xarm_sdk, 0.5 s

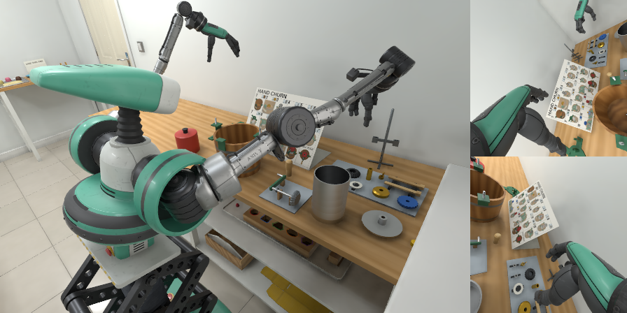R 684 -380 302, 1 0 -100, 70 71 1, 71, tips 15 3 124, 24 90 126, 6 90 125, -10 40 66, -21 39 60. L 627 170 470, 22 9 -97, -70 71 -9, 96, tips 15 12 123, 21 -106 124, 4 -106 125, -13 -107 122, -28 -104 102. Base. Camera -160 -640 669, 60 61 -52, 67 -74 -9
right.set_servo_cartesian([684.1, -380.3, 301.8, 179.4, 0.5, 135.4])
right.set_gripper_position(631)
right.move_thumb(15.1, 3.5, 124.1)
right.move_index(24.0, 89.7, 125.7)
right.move_middle(6.0, 89.8, 125.4)
right.move_ring(-9.7, 40.3, 66.1)
right.move_little(-21.3, 39.1, 60.0)
left.set_servo_cartesian([627.1, 170.0, 469.8, -174.4, 12.5, -134.0])
left.set_gripper_position(850)
left.move_thumb(15.1, 12.0, 123.1)
left.move_index(21.1, -105.7, 124.2)
left.move_middle(4.0, -106.2, 125.3)
left.move_ring(-12.5, -106.9, 121.6)
left.move_little(-28.1, -104.4, 102.2)
base.move(0.0, 0.0, 0.0)

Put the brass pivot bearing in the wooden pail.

right.set_servo_cartesian([684.5, -379.8, 302.0, 179.5, 0.6, 135.4])
right.set_gripper_position(634)
right.move_thumb(15.3, 3.3, 124.0)
right.move_index(24.0, 89.9, 125.7)
right.move_middle(6.8, 89.9, 125.3)
right.move_ring(-9.5, 39.8, 65.7)
right.move_little(-21.5, 38.6, 59.5)
left.set_servo_cartesian([627.4, 170.7, 469.8, -174.4, 12.5, -133.9])
base.move(36.0, -94.6, -0.4)
